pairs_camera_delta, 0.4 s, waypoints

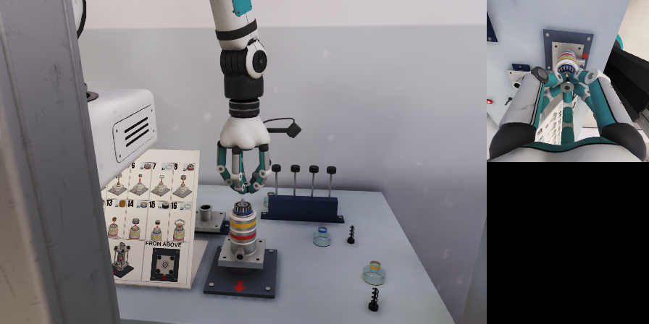R 4 48 766, 1 94 33, -83 20 -53, 17, tips 0 -18 145, 16 -6 145, 9 13 145, -10 13 145, -17 -6 145. Base. Camera 520, -1 -94 -34

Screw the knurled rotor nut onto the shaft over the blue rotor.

position x=-7 y=+5 z=+6 rotation rx=+0.3 ry=-4.3 rz=-1.1 grip=-15 thumb thumb_x=+0 thumb_y=+9 thumb_z=-4 index index_x=-12 index_y=+5 index_z=-7 middle middle_x=-5 middle_y=-10 middle_z=-6 ring ring_x=+8 ring_y=-10 ring_z=-7 little little_x=+13 little_y=+3 little_z=-7 | base forward=+0 left=+0 turn_left=+0.0
